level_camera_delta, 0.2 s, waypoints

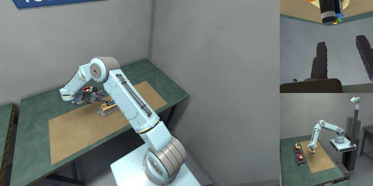R -245 594 477, 78 59 21, -27 2 96, 41. Base. Camera 714, 0 74 67, 100 0 0

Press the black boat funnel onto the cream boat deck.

R507458509500500500500 B500500500
